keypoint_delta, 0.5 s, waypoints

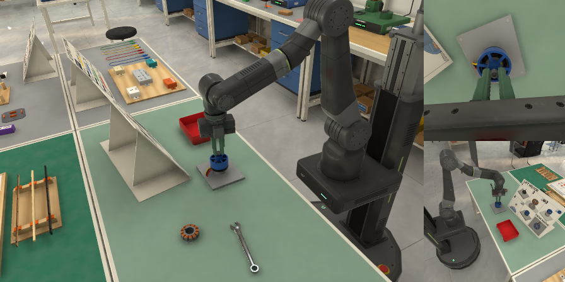R -22 651 893, 1 100 0, 99 -1 17, 12. Camera 749, -4 56 82, 100 7 0

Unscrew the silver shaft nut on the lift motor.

R500499501525501486474501514
